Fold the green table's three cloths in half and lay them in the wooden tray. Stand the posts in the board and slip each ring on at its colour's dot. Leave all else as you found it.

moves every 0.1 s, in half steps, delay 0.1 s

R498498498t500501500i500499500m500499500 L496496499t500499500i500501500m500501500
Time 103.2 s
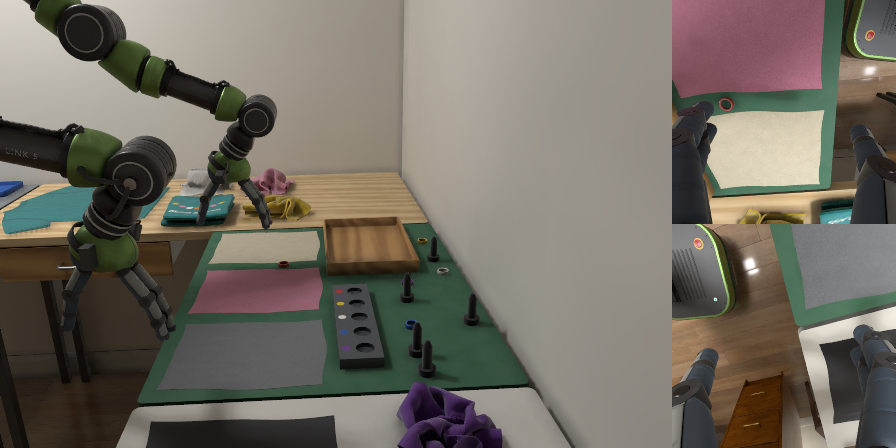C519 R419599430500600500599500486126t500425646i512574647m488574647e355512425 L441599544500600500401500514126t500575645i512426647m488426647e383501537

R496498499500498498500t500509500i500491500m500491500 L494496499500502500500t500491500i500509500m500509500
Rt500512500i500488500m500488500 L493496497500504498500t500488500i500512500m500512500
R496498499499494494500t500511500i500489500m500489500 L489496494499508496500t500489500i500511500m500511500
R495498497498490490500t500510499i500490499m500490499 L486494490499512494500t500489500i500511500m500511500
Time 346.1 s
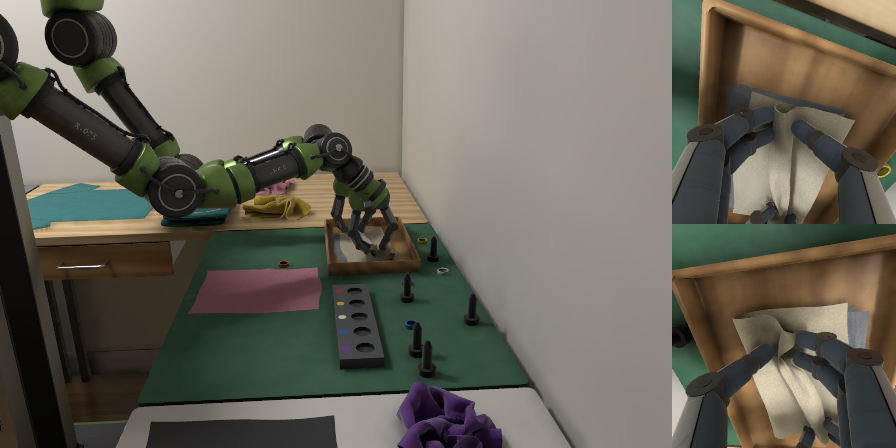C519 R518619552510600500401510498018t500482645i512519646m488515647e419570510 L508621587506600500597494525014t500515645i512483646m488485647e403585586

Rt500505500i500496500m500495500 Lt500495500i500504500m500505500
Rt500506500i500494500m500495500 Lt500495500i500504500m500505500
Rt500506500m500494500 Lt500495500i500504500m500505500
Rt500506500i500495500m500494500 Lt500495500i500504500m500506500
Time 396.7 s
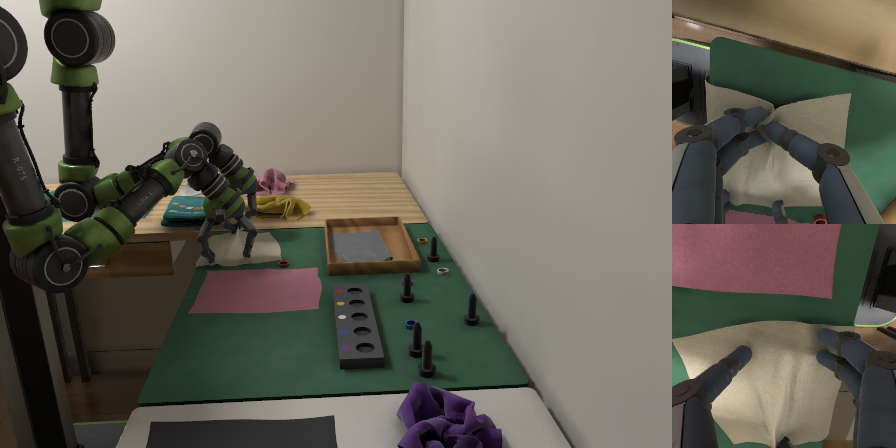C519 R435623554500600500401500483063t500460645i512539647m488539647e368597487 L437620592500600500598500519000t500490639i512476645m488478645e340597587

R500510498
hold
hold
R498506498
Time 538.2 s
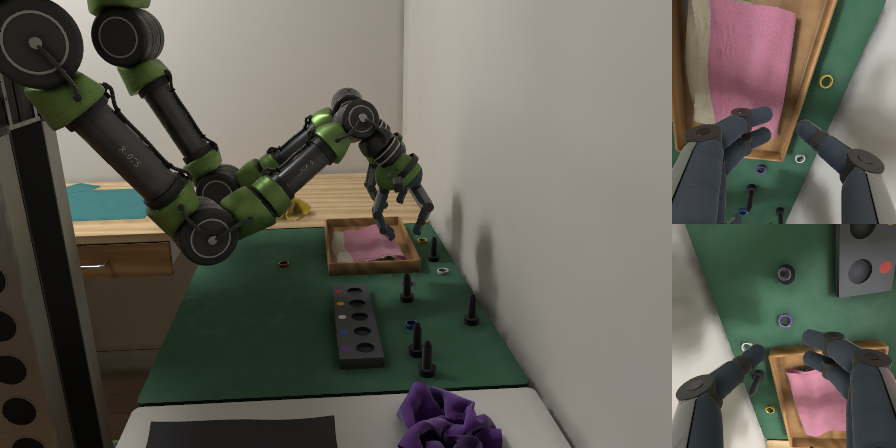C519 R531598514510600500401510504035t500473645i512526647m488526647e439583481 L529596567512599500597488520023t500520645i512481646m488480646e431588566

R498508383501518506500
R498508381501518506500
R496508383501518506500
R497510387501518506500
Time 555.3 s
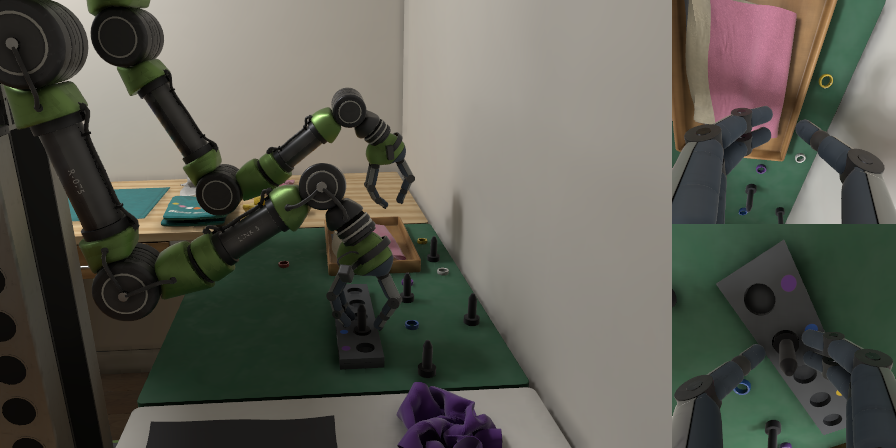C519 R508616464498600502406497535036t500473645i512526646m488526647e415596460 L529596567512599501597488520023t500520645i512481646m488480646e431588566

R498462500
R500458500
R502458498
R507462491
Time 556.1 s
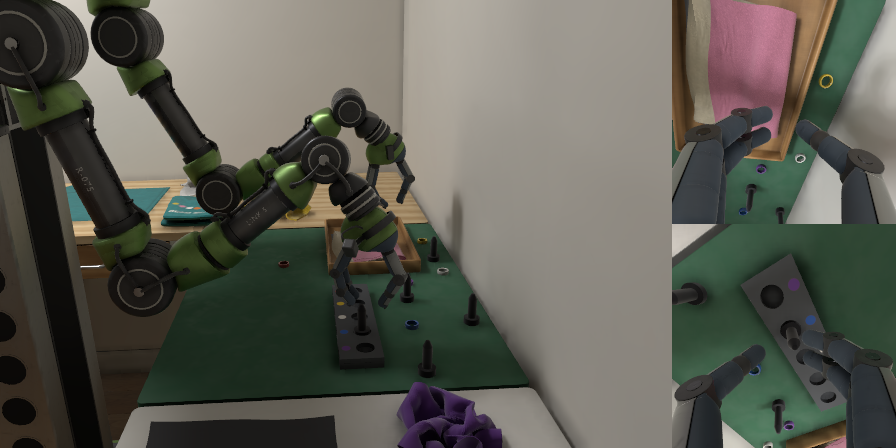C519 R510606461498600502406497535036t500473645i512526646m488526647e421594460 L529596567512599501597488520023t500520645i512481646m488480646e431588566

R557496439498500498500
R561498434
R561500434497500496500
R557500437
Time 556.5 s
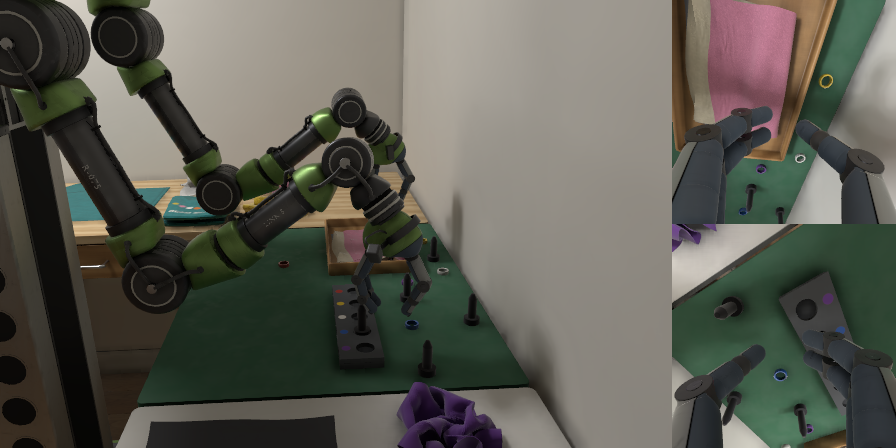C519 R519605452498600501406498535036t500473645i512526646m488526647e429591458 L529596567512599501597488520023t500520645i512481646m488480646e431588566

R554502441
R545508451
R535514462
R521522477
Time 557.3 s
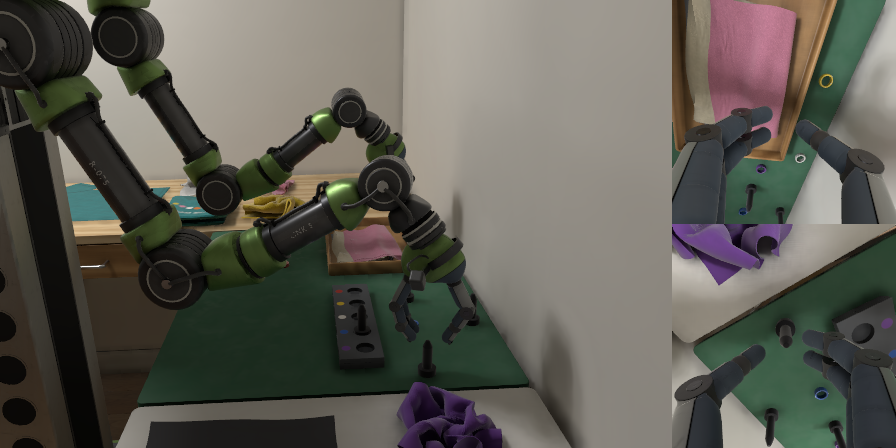C519 R532610439499600500406499535036t500473645i512526646m488526647e436588453 L529596567512599501597488520023t500520645i512481646m488480646e431588566

R498534500
R500532500
R498528500
R498522500
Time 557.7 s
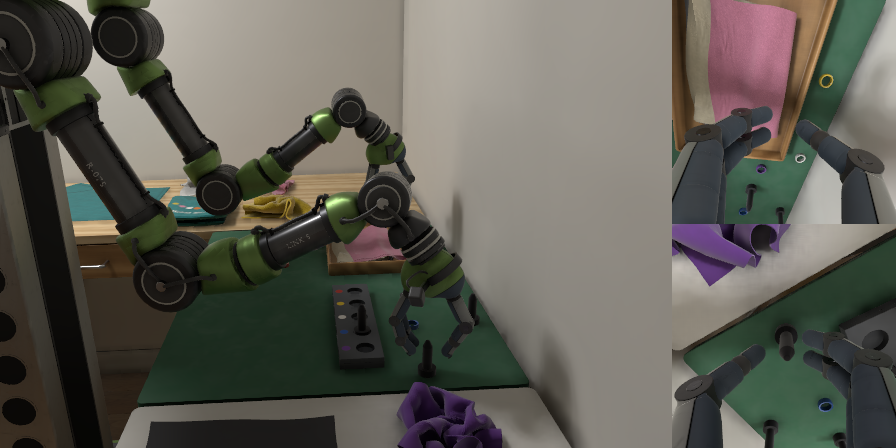C519 R532616439500600500406500535036t500473645i512526646m488526647e434589453 L529596567512599501597488520023t500520645i512481646m488480646e431588566

R498514500
hold
R498502500
hold
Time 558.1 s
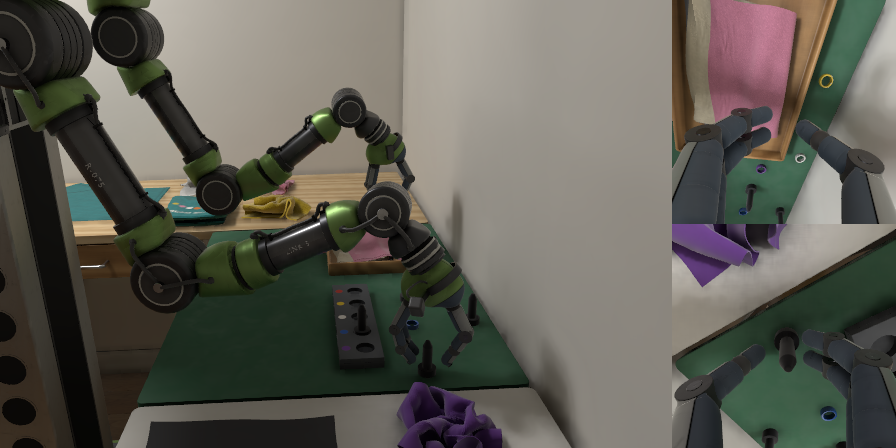C519 R532619439500600500406500535036t500473645i512526646m488526647e433589454 L529596567512599501597488520023t500520645i512481646m488480646e431588566

hold
hold
Rt500504500i500496500m500495500
hold
Rt500504500i500496500m500495500
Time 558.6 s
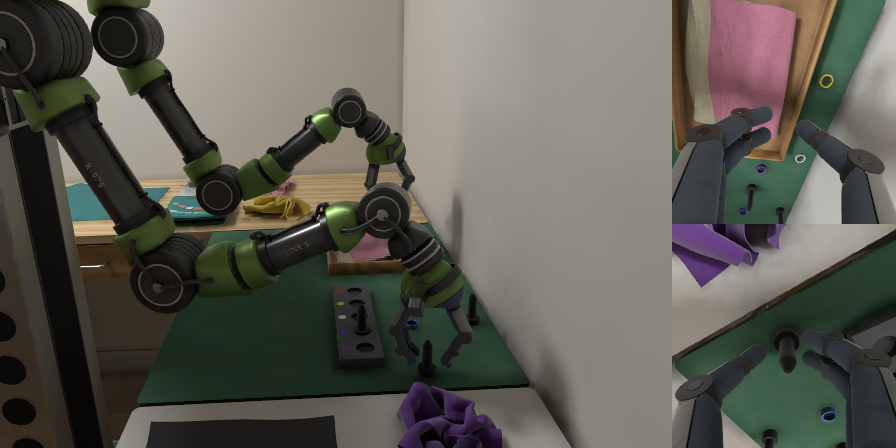C519 R532619439500600500406500535032t500475645i512524646m488524647e433589454 L529596567512599501597488520023t500520645i512481646m488480646e431588566

Rt500504500i500496500m500495500
Rt500504500i500496500m500495500
Rt500504500i500496500m500495500
Rt500504501i500496501m500495500
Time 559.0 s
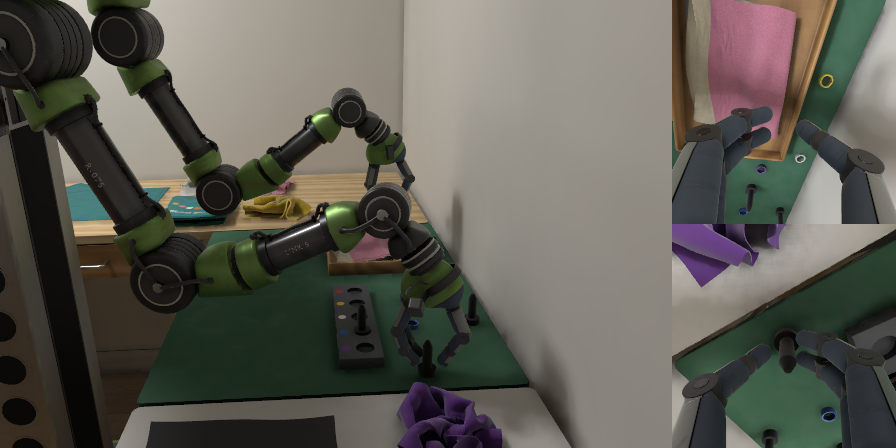C519 R532619439500600500406500535022t500480645i512519646m488518647e433589454 L529596567512599501597488520023t500520645i512481646m488480646e431588566

Rt500504501i500496501m500495500
Rt500504500i500495500m500495500
Rt500506500i500494500m500495500
Rt500506500i500494500m500495500
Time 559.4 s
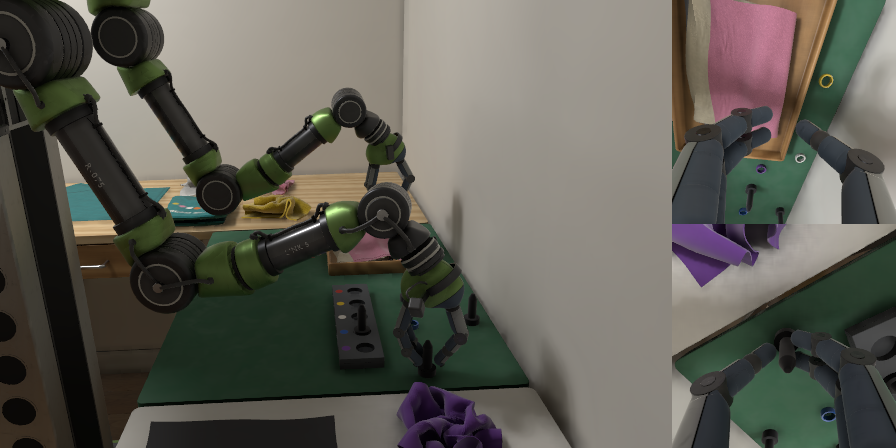C519 R532619439500600500406500535011t500485646i512514647m488512647e433589454 L529596567512599501597488520023t500520645i512481646m488480646e431588566

Rt500505500i500494500m500494500
Rt500501499i500498499m500499499
Rt500504498i500497498m500497498
Rt500508496i500495497m500495497
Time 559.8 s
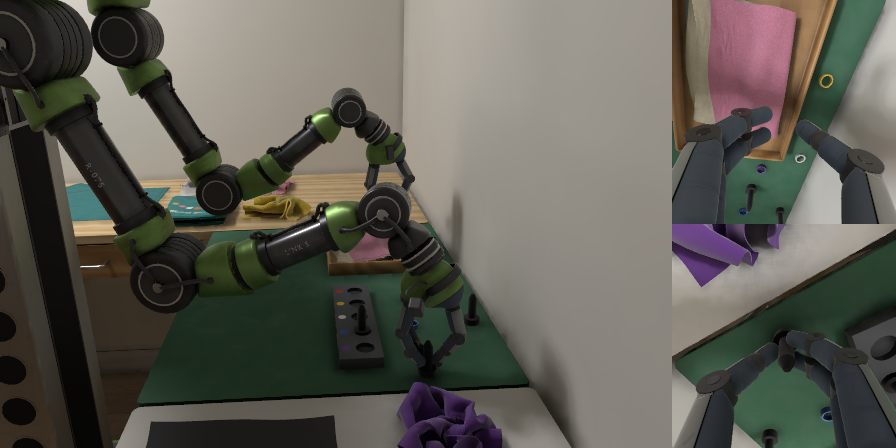C519 R532619439500600500406500535006t500487646i512511647m488510647e433589454 L529596567512599501597488520023t500520645i512481646m488480646e431588566

Rt500509496i500494497m500493497
hold
Ri500494498
hold
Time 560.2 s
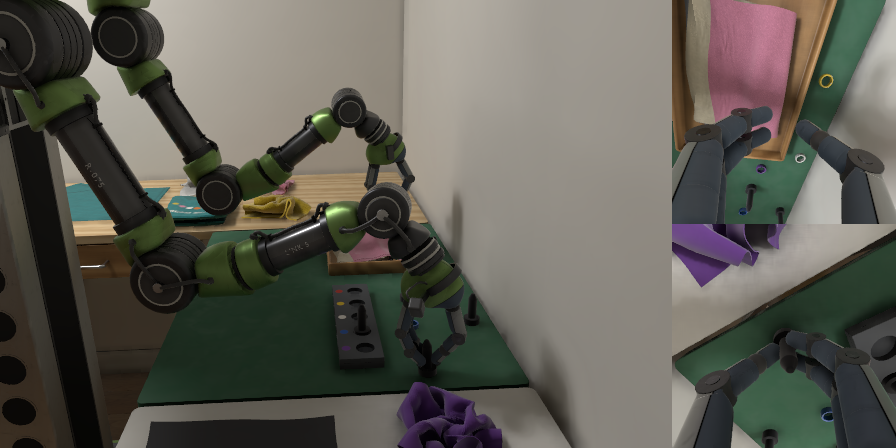C519 R532619439500600500406500535004t500489645i512511646m488509646e433589454 L529596567512599501597488520023t500520645i512481646m488480646e431588566

hold
R498496500
R498492500
R498486500
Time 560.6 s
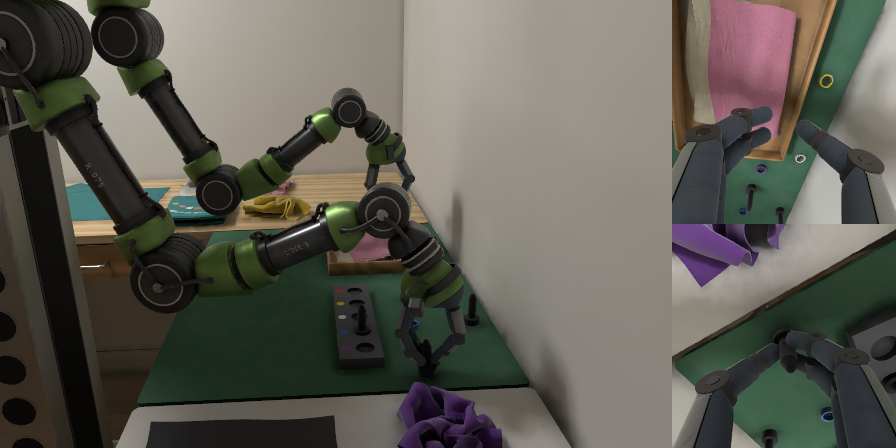C519 R532619439500600500406500535004t500489645i512511646m488509646e433589454 L529596567512599501597488520023t500520645i512481646m488480646e431588566

R498480500
R498476500
R498472500
R498470500
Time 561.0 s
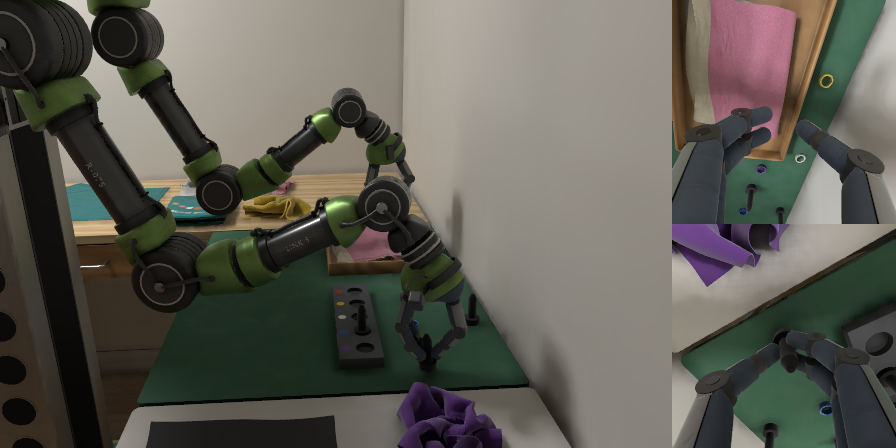C519 R532616439500600500406500535004t500489645i512511646m488509646e434589453 L529596567512599501597488520023t500520645i512481646m488480646e431588566

R496470503
R491472505
R483476509
R472484514
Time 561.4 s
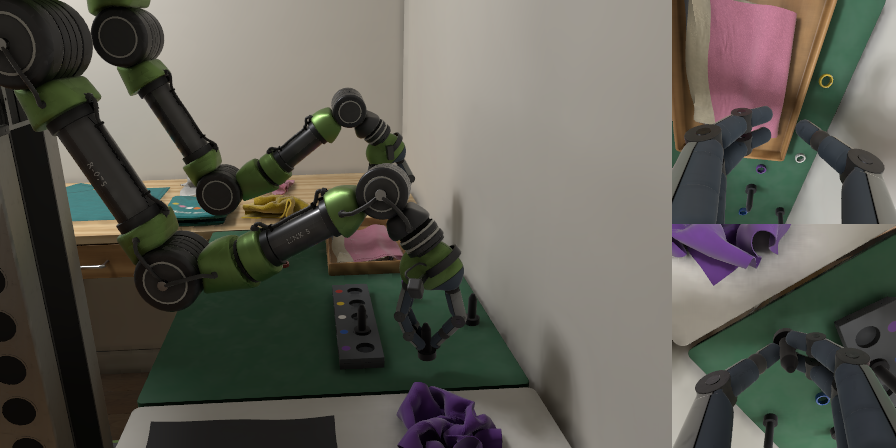C519 R531611439500600500406500535004t500489645i512511646m488509646e435589454 L529596567512599501597488520023t500520645i512481646m488480646e431588566

R461490520
R451494524500500502500
R447496526
R445498527
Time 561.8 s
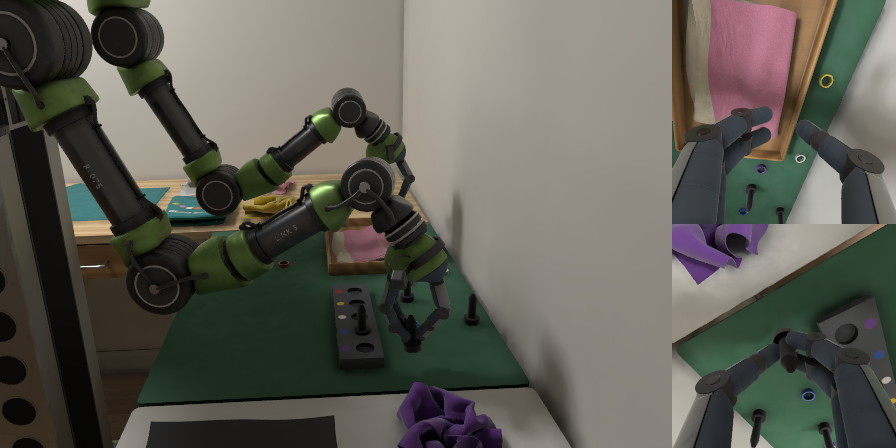C519 R525610442500600500406500535004t500489645i512511646m488509646e431590455 L529596567512599501597488520023t500520645i512481646m488480646e431588566

R447498526500500502500
R445498527
R446498528501500504500
R449500526
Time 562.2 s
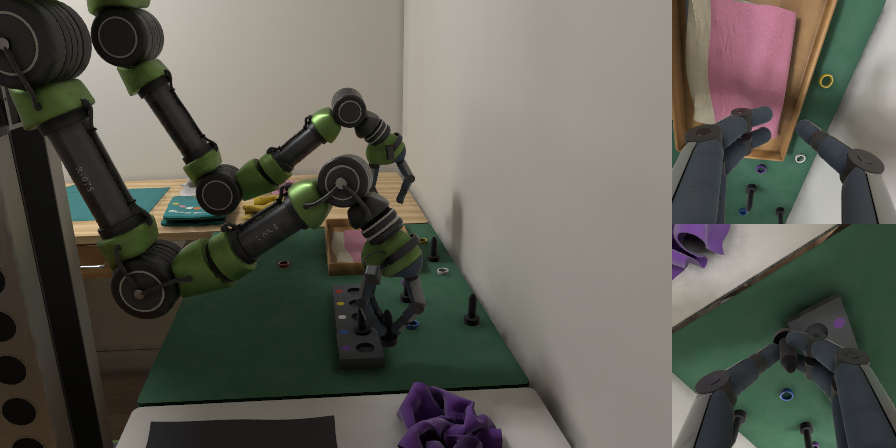C519 R516610447499600500406499535004t500489645i512511646m488509646e424593456 L529596567512599501597488520023t500520645i512481646m488480646e431588566

R455502523
R466504517
R475504512
R487504506502500502500
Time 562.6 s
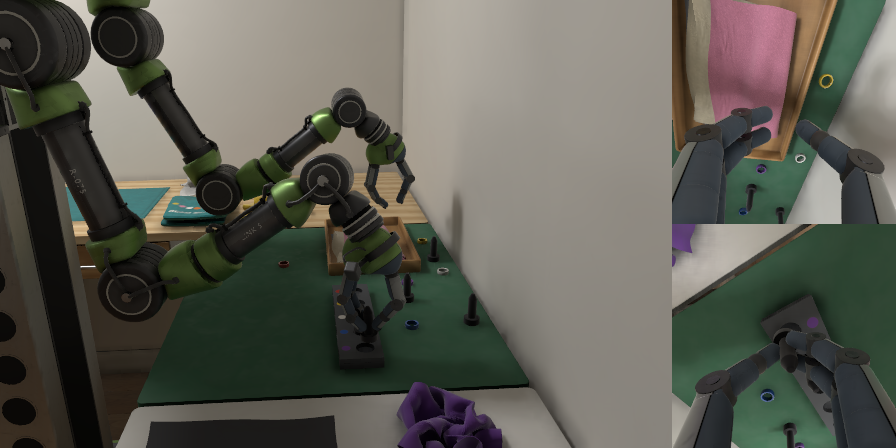C519 R509611450498600500406498535004t500489645i512511646m488509646e418595457 L529596567512599501597488520023t500520645i512481646m488480646e431588566

R492504503
hold
Rt500506498i500493497
hold
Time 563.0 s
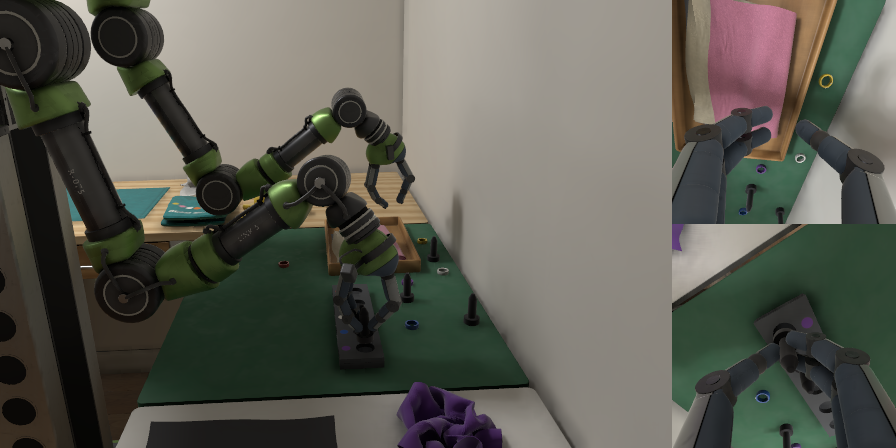C519 R509611451497600501406497535004t500489645i512511646m488509646e417595457 L529596567512599501597488520023t500520645i512481646m488480646e431588566

hold
R498500500
R500502500
R500506498498500502500
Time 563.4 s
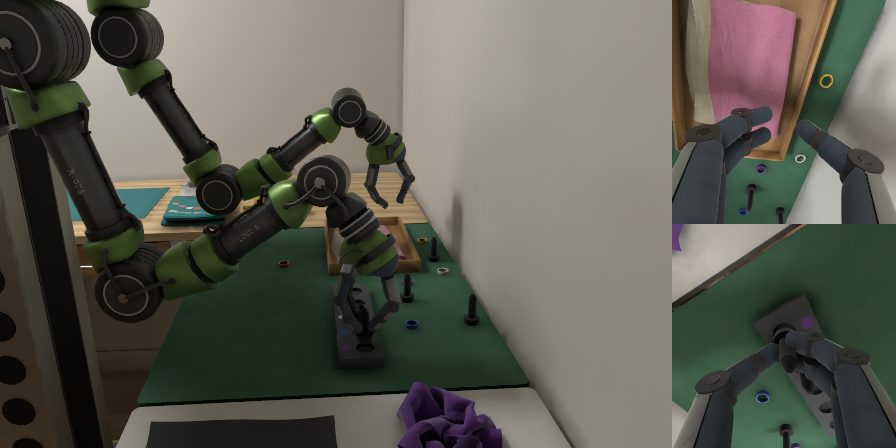C519 R509612451497600501406497535004t500489645i512510646m488509646e417595457 L529596567512599501597488520023t500520645i512481646m488480646e431588566

R500508498499500504500
R500510500
R498510500501500504500
R498512500
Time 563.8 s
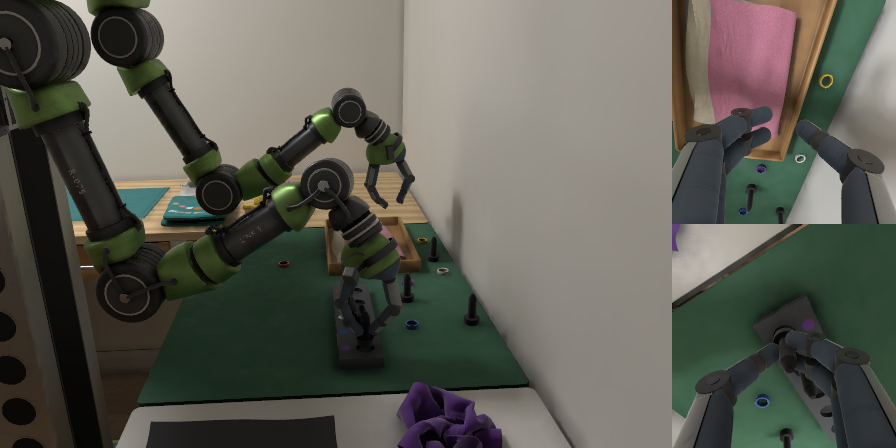C519 R509613451495600501406495535004t500489645i512510646m488509646e418595457 L529596567512599501597488520023t500520645i512481646m488480646e431588566

R498510500
R498510500
R498510500
R498510500
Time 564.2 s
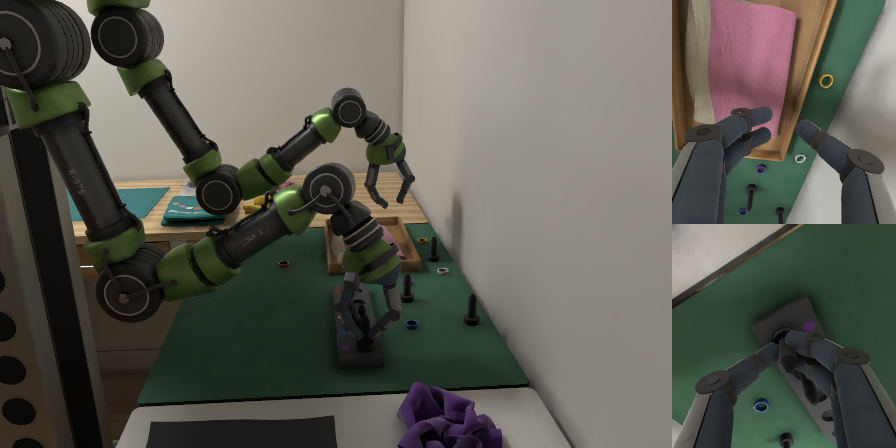C519 R509615451494600501406494535004t500489645i512510646m488509646e417595457 L529596567512599501597488520023t500520645i512481646m488480646e431588566

R498510500
R498510500
hold
R498504500
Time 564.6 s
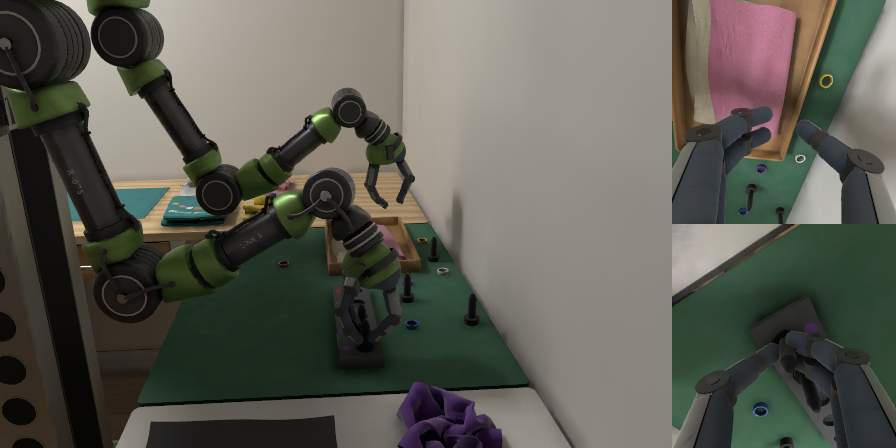C519 R509617451494600501406494535004t500489645i512510646m488509646e416595457 L529596567512599501597488520023t500520645i512481646m488480646e431588566

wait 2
Rt500505498i500495498m500495498
Rt500502499i500498499m500498499
Rt500499500i500501500m500501500
Rt500498500i500502500m500502500
Rt500497500i500503500m500504500
Rt500496500i500504500m500505500
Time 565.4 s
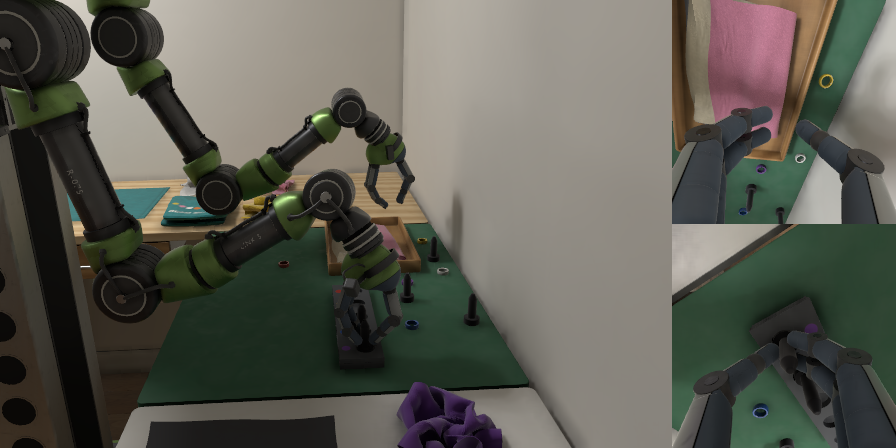C519 R509617451494600501406494535008t500487645i512513646m488511646e416595457 L529596567512599501597488520023t500520645i512481646m488480646e431588566

Rt500487500i500513500m500515500
hold
hold
hold
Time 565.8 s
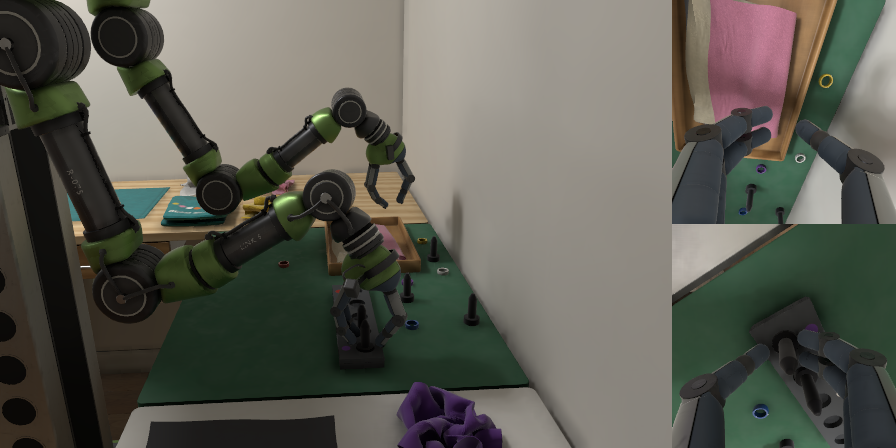C519 R509617451494600501406494535031t500476645i512523646m488523646e416595457 L529596567512599501597488520023t500520645i512481646m488480646e431588566

hold
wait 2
R500496500
R500490500
R498482500
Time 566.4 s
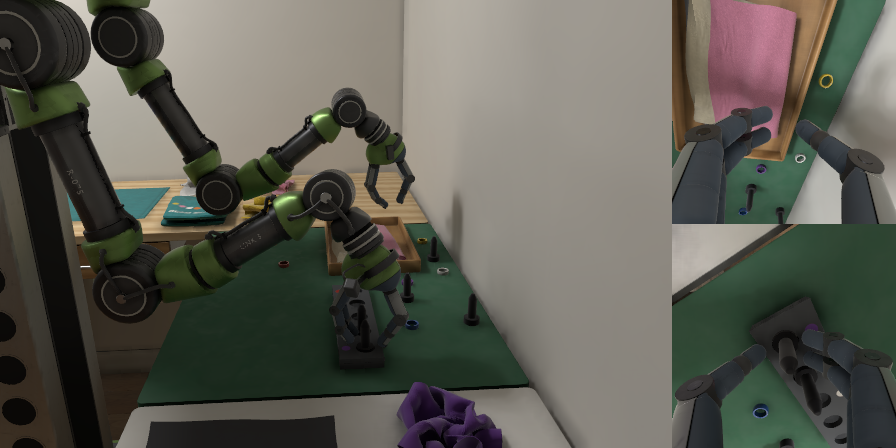C519 R509617451494600501406494535035t500474645i512526646m488526646e416595457 L529596567512599501597488520023t500520645i512481646m488480646e431588566

R498476500
R498468500
R498464500
R498460500
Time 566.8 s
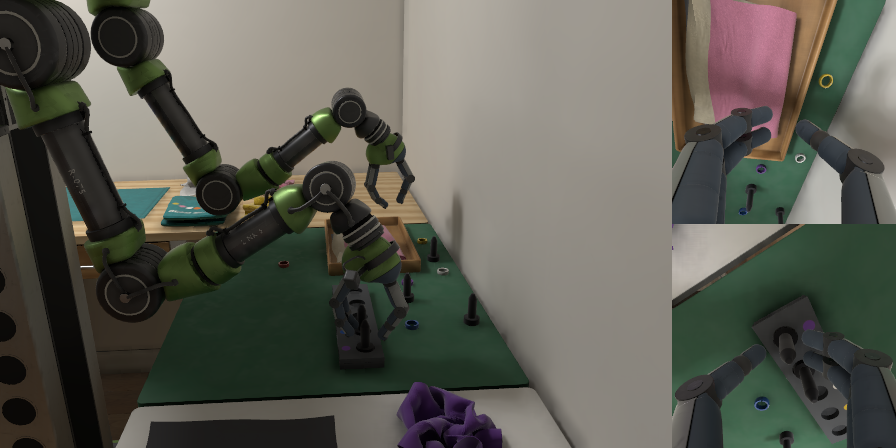C519 R509613451494600501406494535035t500474645i512526646m488526646e418595457 L529596567512599501597488520023t500520645i512481646m488480646e431588566

R498460500
R502462502500502500500
R509464507500506500500
R520472513500512498500
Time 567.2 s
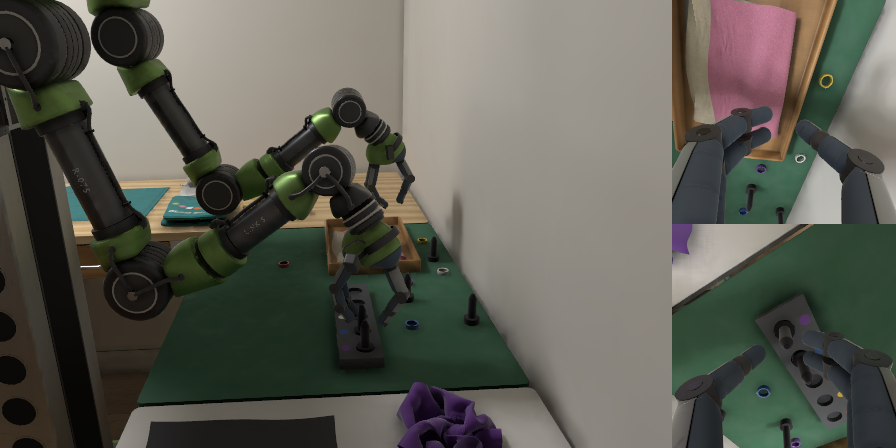C519 R509607451494600501407494535035t500474645i512526646m488526646e421594457 L529596567512599501597488520023t500520645i512481646m488480646e431588566

R531480520500518498500
R542490526501524496500
R551496533501528496500
R558498534501530496500
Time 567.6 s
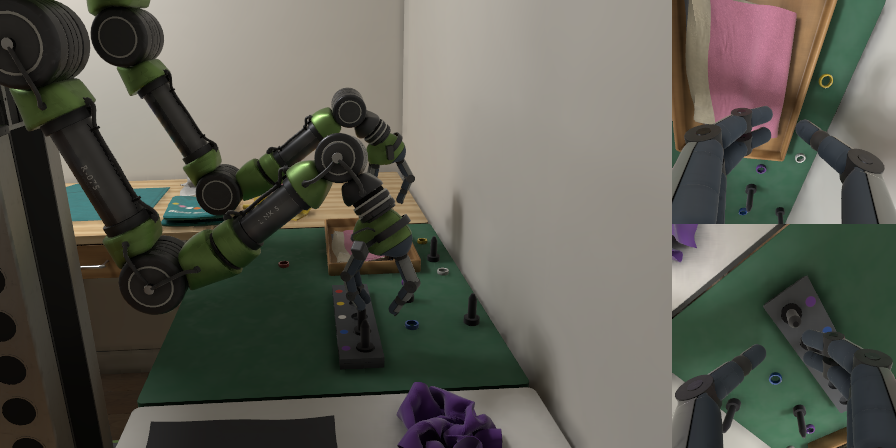C519 R516604455496600502412496546035t500474645i512526646m488526646e428592459 L529596567512599501597488520023t500520645i512481646m488480646e431588566

R560498535501532496500
R560500535501532494500
R558500536501532494500
R558500536499532494500
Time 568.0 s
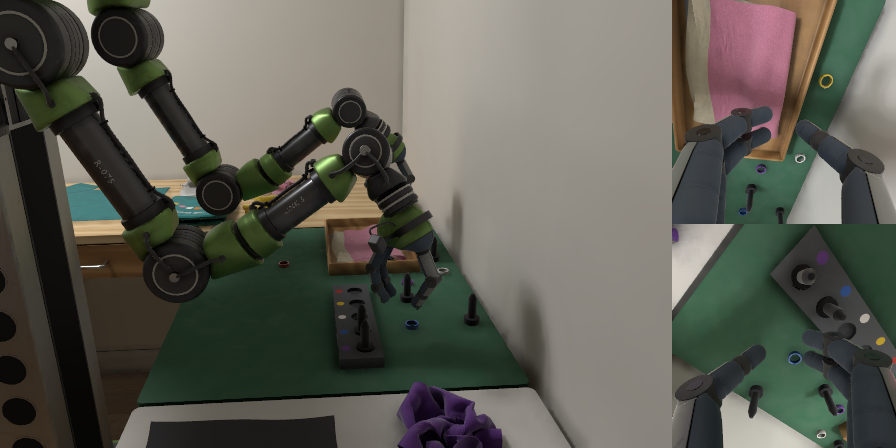C519 R525605460498600503420497560035t500474645i512526646m488526646e434589461 L529596567512599501597488520023t500520645i512481646m488480646e431588566

R558498536499532494500
R560500535499532494500
R560500535499532494500
R560500535499532494500
